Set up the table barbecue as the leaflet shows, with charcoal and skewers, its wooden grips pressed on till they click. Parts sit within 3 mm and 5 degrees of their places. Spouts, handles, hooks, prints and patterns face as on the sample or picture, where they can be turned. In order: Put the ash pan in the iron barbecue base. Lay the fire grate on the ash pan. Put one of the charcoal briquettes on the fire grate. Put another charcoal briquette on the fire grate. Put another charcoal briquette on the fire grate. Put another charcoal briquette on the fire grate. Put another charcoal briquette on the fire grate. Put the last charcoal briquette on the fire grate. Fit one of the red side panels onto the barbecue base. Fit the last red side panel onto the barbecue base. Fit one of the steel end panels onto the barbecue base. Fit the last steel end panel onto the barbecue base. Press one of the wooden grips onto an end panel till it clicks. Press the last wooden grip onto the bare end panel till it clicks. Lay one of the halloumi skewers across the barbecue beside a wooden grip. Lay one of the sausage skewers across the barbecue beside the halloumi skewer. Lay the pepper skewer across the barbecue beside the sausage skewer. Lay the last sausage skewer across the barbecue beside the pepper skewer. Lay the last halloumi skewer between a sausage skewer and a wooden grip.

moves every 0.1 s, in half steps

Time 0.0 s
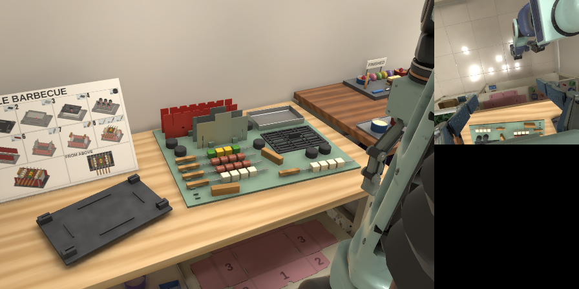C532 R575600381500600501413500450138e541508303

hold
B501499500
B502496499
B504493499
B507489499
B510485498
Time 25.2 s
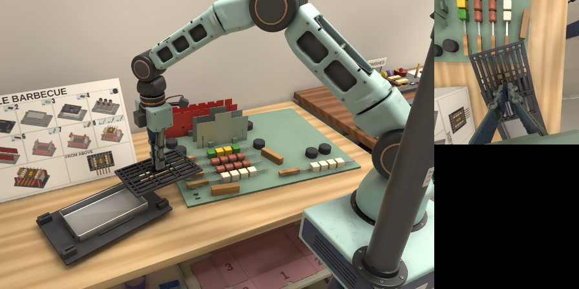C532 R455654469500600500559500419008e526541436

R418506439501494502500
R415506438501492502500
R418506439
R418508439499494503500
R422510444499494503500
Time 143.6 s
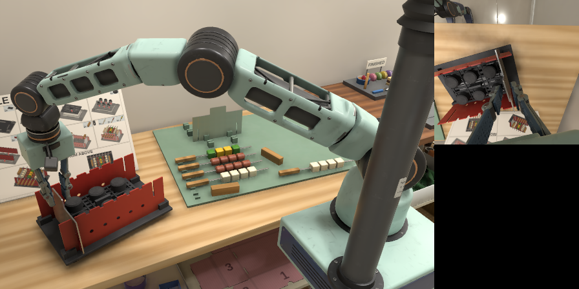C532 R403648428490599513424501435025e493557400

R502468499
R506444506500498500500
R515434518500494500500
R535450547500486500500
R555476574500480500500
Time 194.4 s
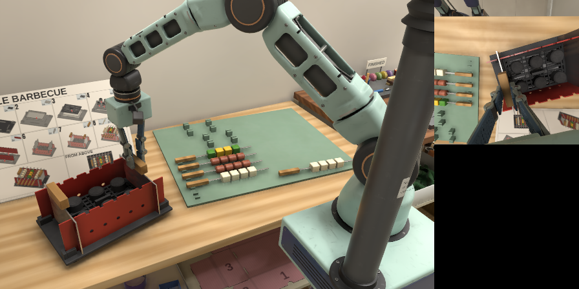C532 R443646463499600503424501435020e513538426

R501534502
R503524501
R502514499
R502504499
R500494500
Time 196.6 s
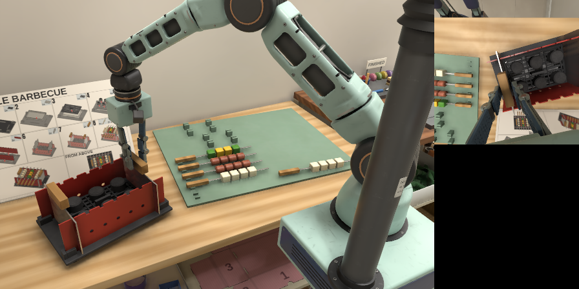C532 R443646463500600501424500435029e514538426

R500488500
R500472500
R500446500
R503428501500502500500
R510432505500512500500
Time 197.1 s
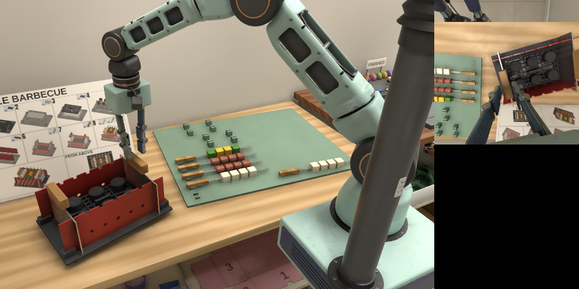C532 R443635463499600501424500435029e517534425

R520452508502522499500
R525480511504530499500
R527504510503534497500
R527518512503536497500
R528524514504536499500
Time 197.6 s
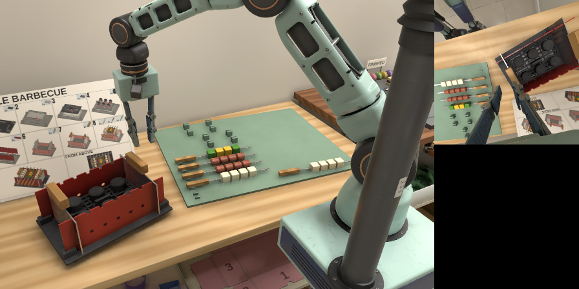C532 R449630466501600503410502456029e520530422

R530526513504536499500
R529526511504536499500
R527526512504536499500
R527526512504536499500
R529528511504536499500
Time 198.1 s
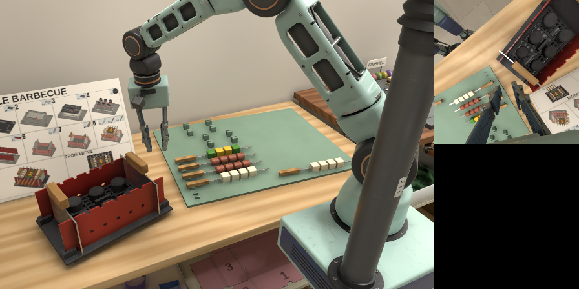C532 R457637469503600506401504490029e520530421

R528528514504536499500
R530526513504536499500
R529526511504536499500
R529528511504536499500
R527528512504536499500
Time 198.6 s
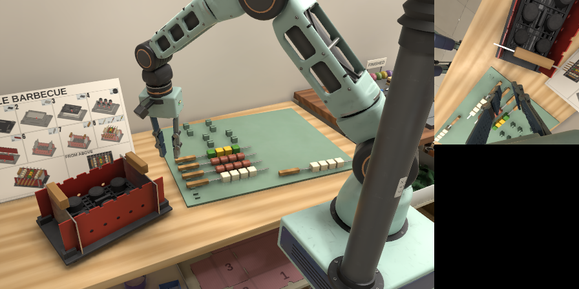C532 R466646473507599508404505528029e519531420

R528528514504536499500
R530526513504536499500
R529526511504534499500
R529526511504534499500
R527528512504536499500
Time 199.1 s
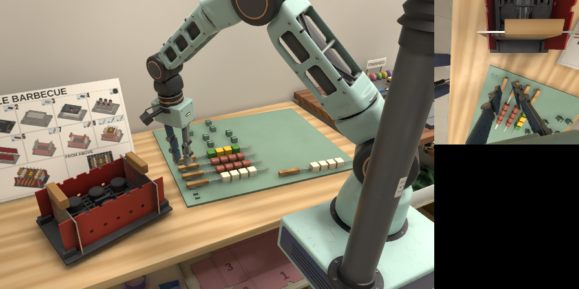C532 R473653476510599508417504556029e516533420

R527528512506536498500
R527528512506536498500
R529526511504536501500
R530526513504534501500
R527526512504534499500
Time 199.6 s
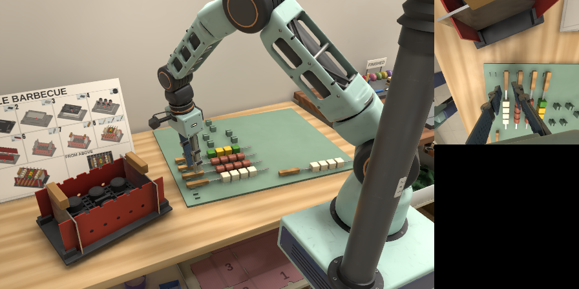C532 R482661480514599508445501583029e513536421

R525526511504532499500
R522522509502530499500
R517514507502522499500
R510508505502512499500
R504504501
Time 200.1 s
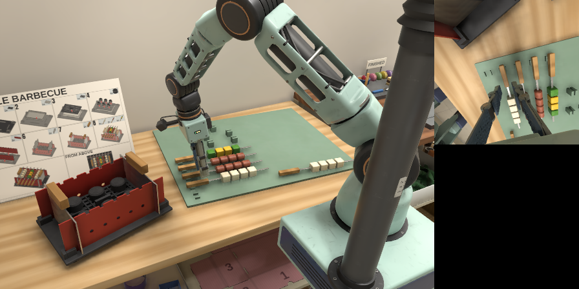C532 R487666482516598506466500594029e510539422

R503502501500502500500
R500500500
hold
hold
hold
R498510501
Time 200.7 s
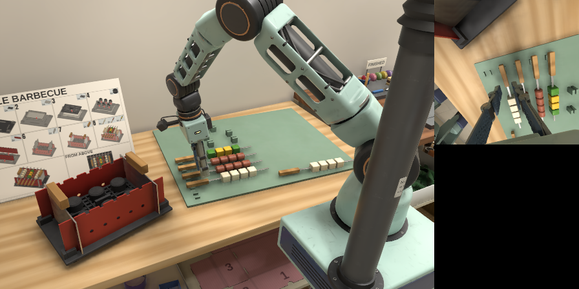C532 R487666482516598506467500594029e510539422

R497522499
R497534499500498500500
R497540499
R498534501
R500524500
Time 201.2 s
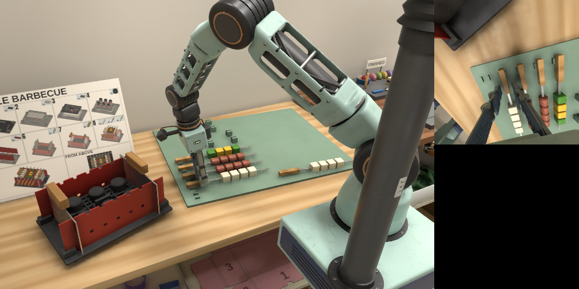C532 R486675482516598506466500594029e507544424

R500512500
hold
hold
R499500498500500500471
hold
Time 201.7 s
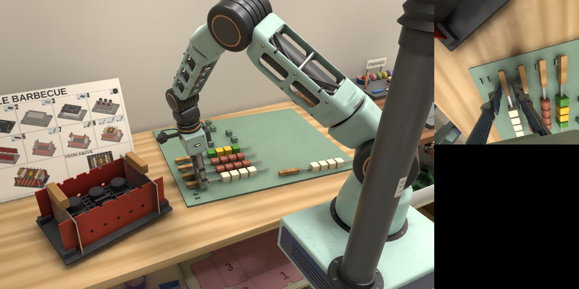C532 R486676482516598506466500594027e507545425

R500500500
hold
hold
hold
hold
hold
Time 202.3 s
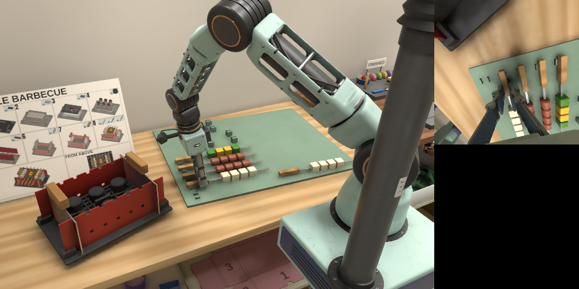C532 R486676482516598506466500594013e507545425

R500488500
R500470500
R500444500
R499420498
R493408492499494498500
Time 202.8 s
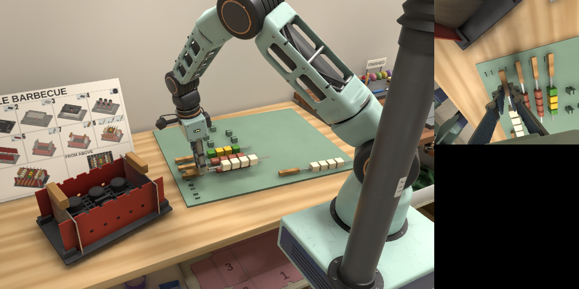C532 R486662482516599506465500594013e511539421

R485406482499484498500
R474424469499474498500
R466446457499468498500
R460462452500464500500
R460470452500464500500
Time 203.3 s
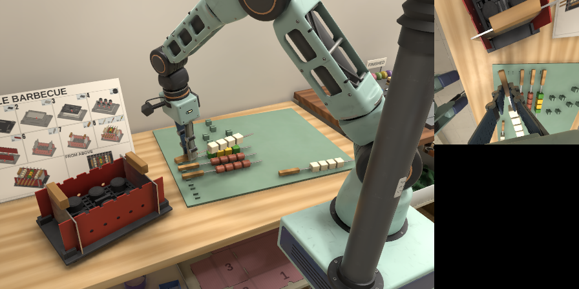C532 R478645471513599510440500580013e518528412

R461476454500462500500
R464480455499464498500
R463482454499464498500
R461482454500464500500
R461482454500464500500
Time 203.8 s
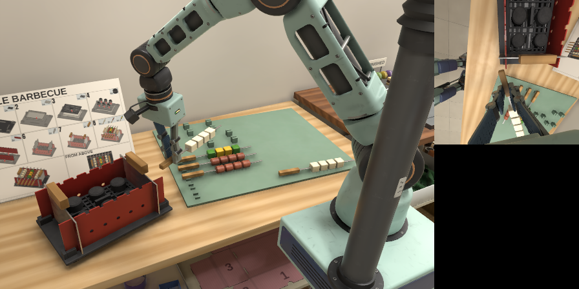C532 R467640459510598515416500554013e521525406

R462482452500464500500
R463482454500464500500
R463482454500464500500
R461482454500464500500
R461482454500464500500
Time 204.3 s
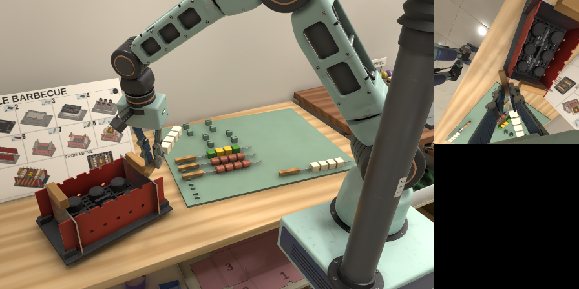C532 R458636447505598517403500526013e523523401

R461482454500464500500
R464484455500464500500
R463482454498464501500
R462480452500464500500
R463482454500464500500
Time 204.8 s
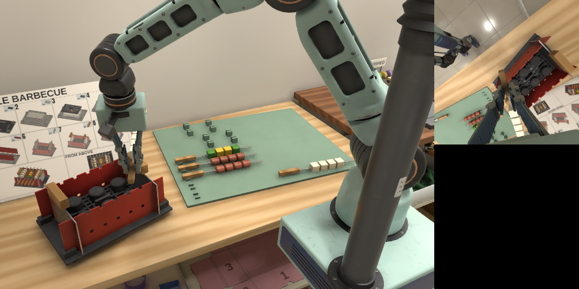C532 R446630432498598517401500487013e523522399

R461484454500464500500
R464486455500464500500
R463488454501464502500e493504486
R463496454501464502500
R462506452500464500500
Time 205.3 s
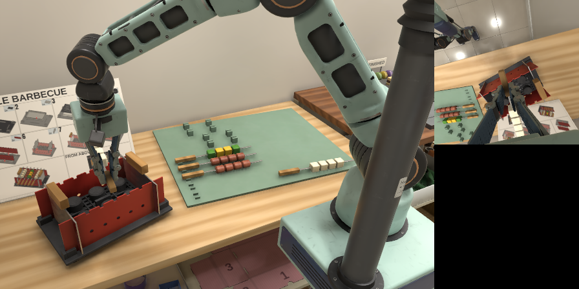C532 R437627421492598516410500457013e521524396

R464530455500464500500
R464552457501466502500
R475570471501476502500
R488576483498488501500
R496560493498496501500
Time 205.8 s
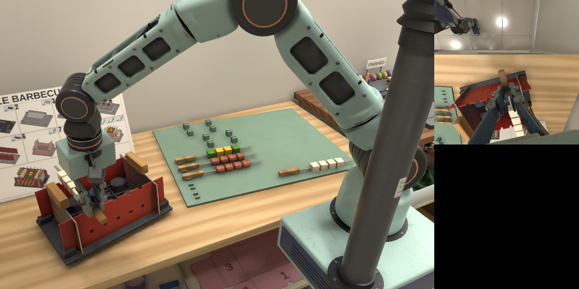C532 R429642411489599513424500435013e513530395

R499536498
R500516500
hold
hold
hold
R502504499503500501500
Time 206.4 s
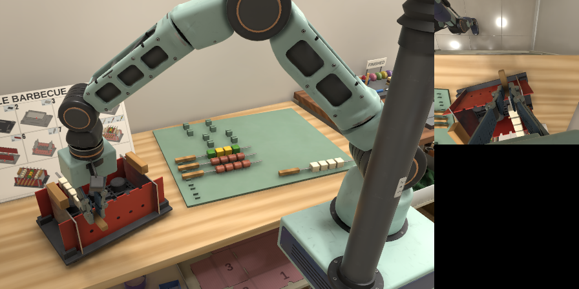C532 R429647411489599513424500435013e511532396

R502510499
R499514498
R499516498501500502500
R500514500
R502512499
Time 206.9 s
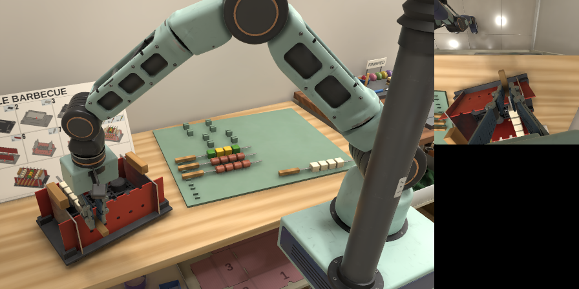C532 R429651411488598514424500435013e510533395

R500510500
R500508500500500500510
hold
hold
hold
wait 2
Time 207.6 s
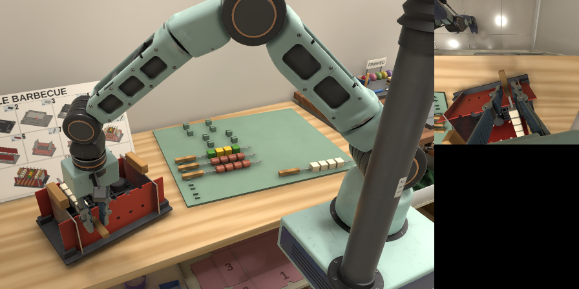C532 R429653411488598514424500435024e509534395

R500488500
R500470500
R500444500
R501422502500500500505
R507408508500504500500
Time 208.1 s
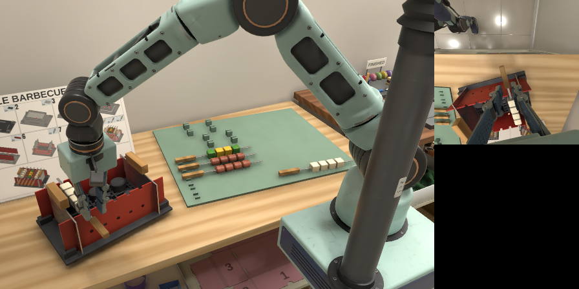C532 R429641411488598514424499435026e514529395

R513410519500512500500
R522438535500524500500
R531470548499534498500
R534490556499538498500
R535498558500538500500
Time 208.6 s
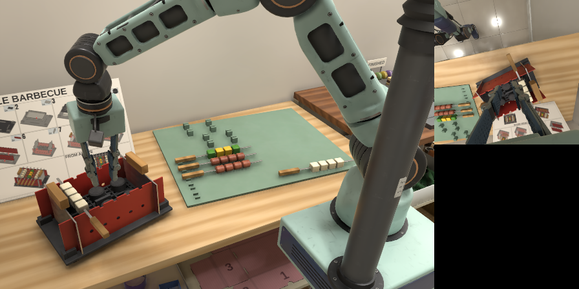C532 R436626421491598516411499455029e522524397

R535506553500536500500
R536512555502536499500
R535514553502536499500
R536514555499538498500
R536512555500538500500
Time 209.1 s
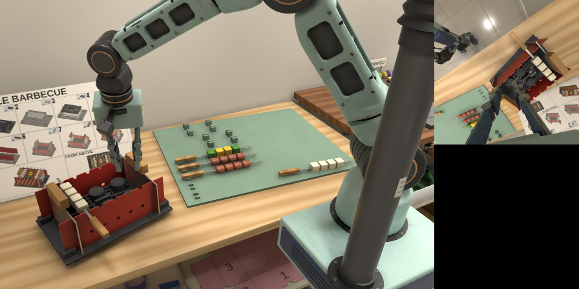C532 R446629436497598518401499489029e523523399

R533514554500536500500
R535514553500536500500
R536514555500536500500
R535514553500536500500
R535514553501538497500
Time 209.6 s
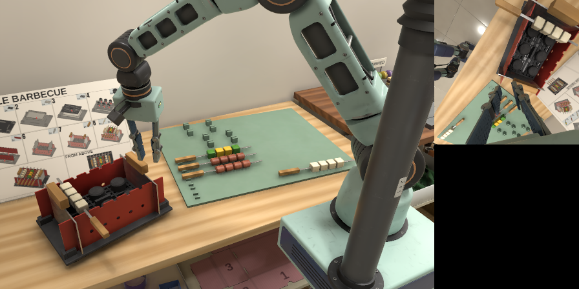C532 R455633450503598517402499520029e522524403

R535514553501536497500
R536514555500536500500
R536514555500538500500
R535512552500536500500
R535512552500536500500
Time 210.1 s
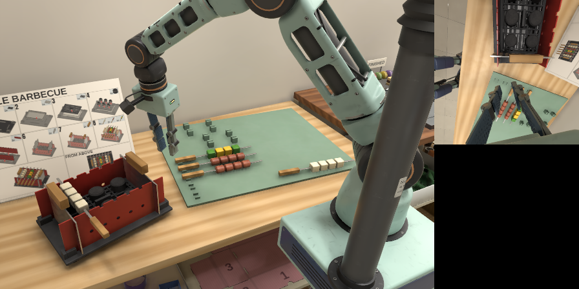C532 R464637465509598515416500554029e519527409

R535514553502536499500
R534516556502536499500
R533518554500536500500
R535526553500536500500
R537536553500538500500
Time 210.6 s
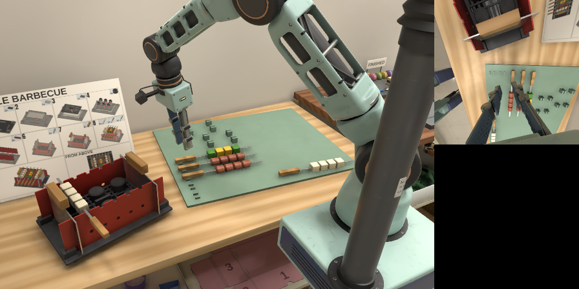C532 R475642482514598510442500582029e516532417

R535554552500536500500
R531568548500532500500
R522580535502524499500
R513580519503512501500
R504560507501504502500
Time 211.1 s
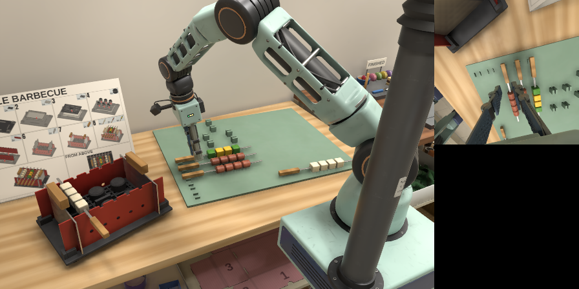C532 R482661492517598506465500594029e509543427

R503538501
R500516500
R499504498
hold
hold
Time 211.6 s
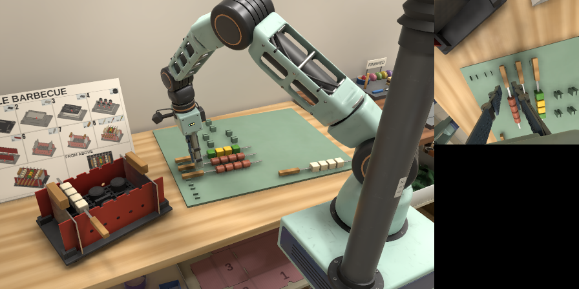C532 R482666493516599506465500594029e508546428

R500510500
R500522500
R500534500500502500500
R500538500
R500536500
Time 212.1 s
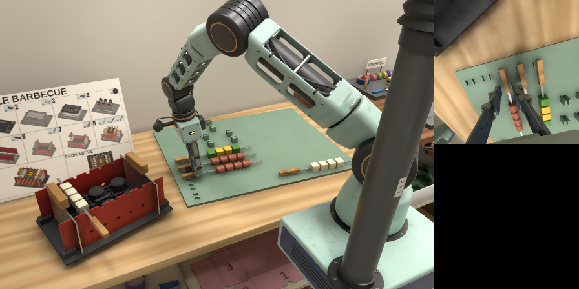C532 R482674493516598506466500594029e506549430

R500524500
R500512500
hold
hold
R500500500502500499472
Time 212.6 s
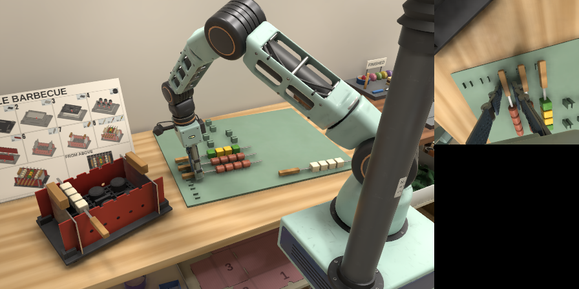C532 R482676493516599506466500594029e505551431

hold
hold
hold
hold
hold
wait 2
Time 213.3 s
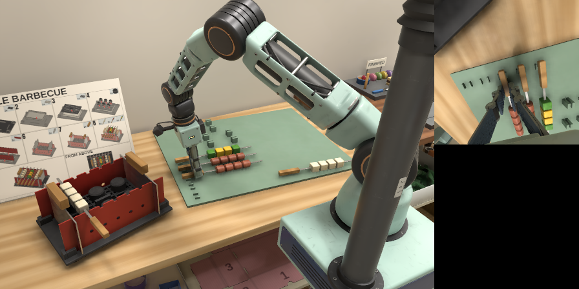C532 R482676493517598506466499594013e505551430

R500488500
R500470500
R500444500
R499422498499498498500
R495408491499492498500
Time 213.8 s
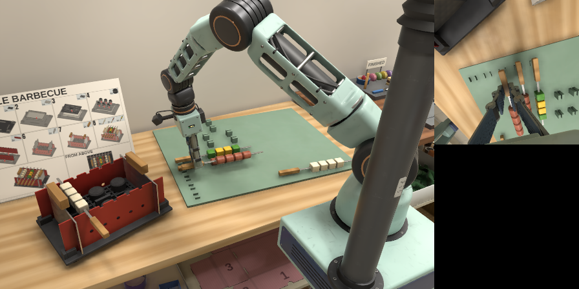C532 R482665493516598507466499594013e508545427

R487406479500484500500
R479422465499476498500
R472444455499468498500
R466462450499464498500
R470470449499464498500
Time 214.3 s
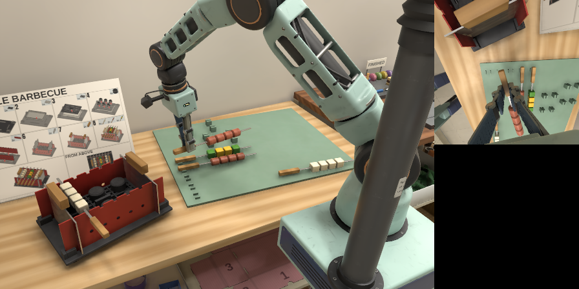C532 R476646483514598510444499583013e515533417

R470476451498462501500
R470480451498464501500
R468480450500464500500
R468482450499464498500
R469482452499464498500
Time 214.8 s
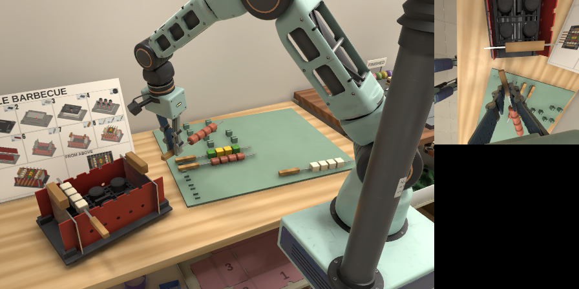C532 R468640469510598514418500558013e519527410

R468482450500464500500
R470482449500464500500
R470482449500462500500
R469482452500464500500
R469482452500464500500
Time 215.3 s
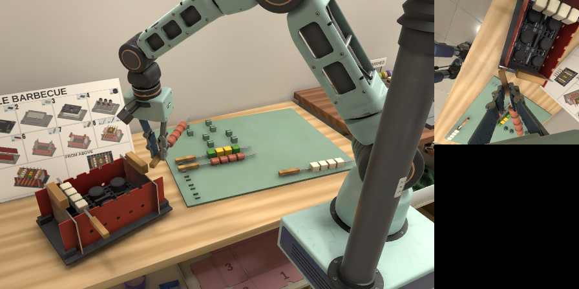C532 R459635455504598517403500526013e522524405

R469482452500464500500
R470482449500464500500
R470482449500464500500
R468482450500464500500
R469482452500464500500
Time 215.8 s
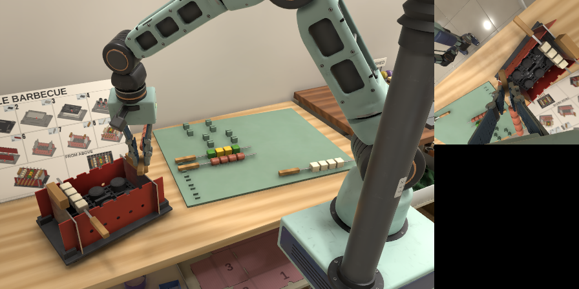C532 R451630441498598518400500491013e525522401

R469482452500464500500
R470484449500464500500
R470488449500464500500
R470496449500464500500
R470508451500464500500
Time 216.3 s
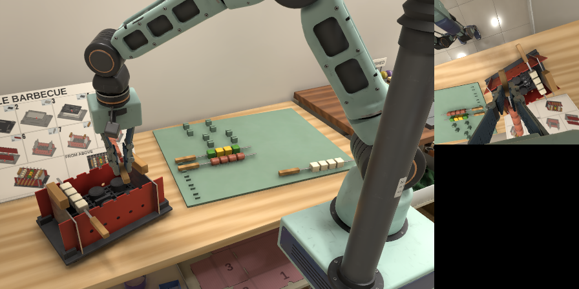C532 R443627429493598516408500460013e525521399

R469530452498464501500
R472550455499466503500
R480570467501476502500
R490574482501488502500
R496560493e475520494
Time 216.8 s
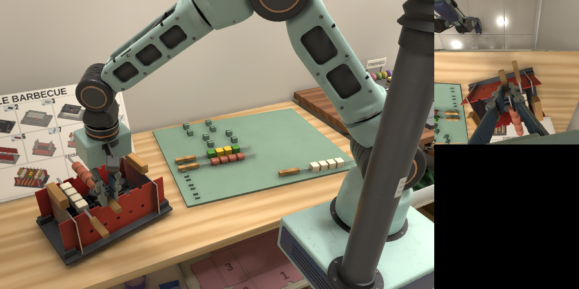C532 R436642417489598513424500435013e518527398

R499536498e483512493
R502516499500500500500
hold
hold
hold
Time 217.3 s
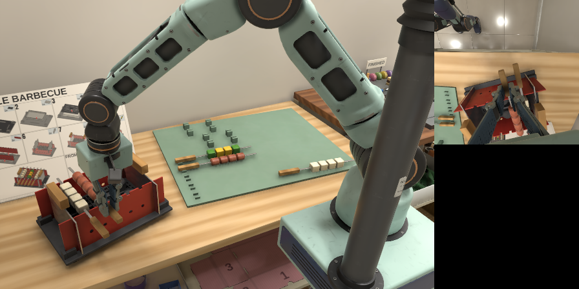C532 R436647417489598513424500435013e515528398

R500502500
R500508500
R502514499501500502500
R502518499
R500516500
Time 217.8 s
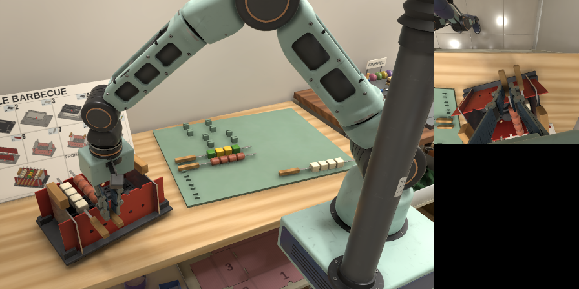C532 R436650417488598513424499435013e514529398

R498514501
R500510500
R500506500500500500510
hold
hold
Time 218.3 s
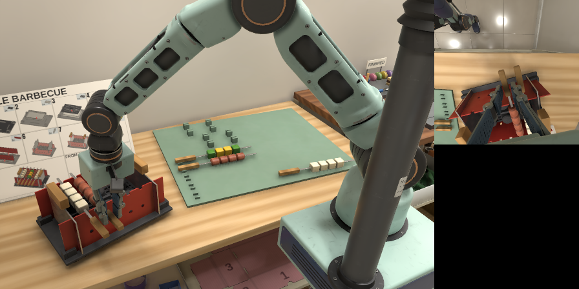C532 R436652417488598513424499435024e513530398

hold
hold
hold
R500488500
R500472500
R500444500
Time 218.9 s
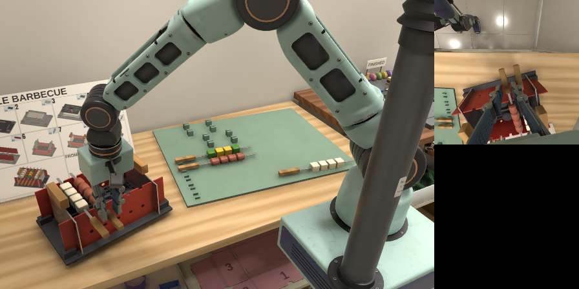C532 R436648417488598513424500435024e514529398

R500422500500500500505
R500406500
R501400504500502500500
R506408519500512500500
R516428539500522500500
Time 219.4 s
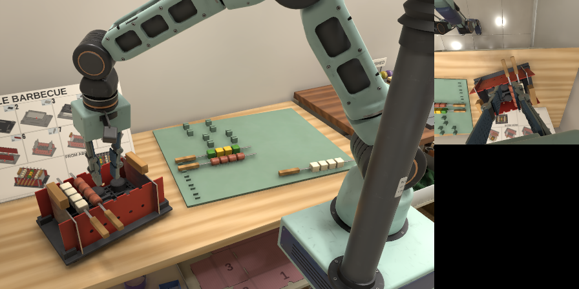C532 R437623420488598514420499440029e525521398

R521460554500530500500
R523490562499534498500
R525510566499536498500
R525518567502538499500
R528526564502538499500
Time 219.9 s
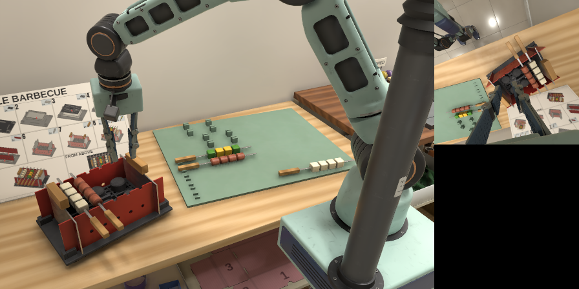C532 R444622437494598517405499469029e526521401

R527530565500536500500
R525532567500536500500
R527530565500536500500
R526530563500536500500
R527530565502538499500
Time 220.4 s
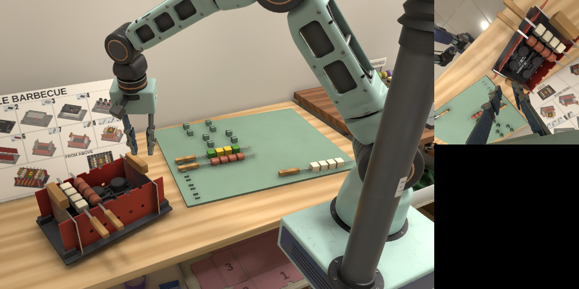C532 R450630453499598517400499500029e522524406

R526532563502536499500
R526532563500536500500
R527530565500536500500
R527530565500536500500
R527530565500536500500
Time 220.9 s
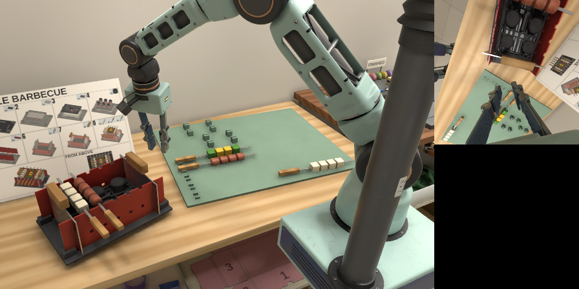C532 R458640473506599516408500538029e516530413

R527532565502538499500
R526532563502536499500
R526530563500536500500
R526530563501536502500
R527532565503536501500
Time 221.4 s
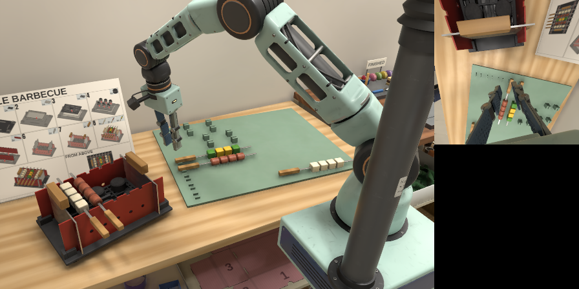C532 R466648491512598513427500568029e511539423

R526532563500536500500
R526532563500536500500
R527536565500536500500
R525538561502536499500
R522542558502532499500
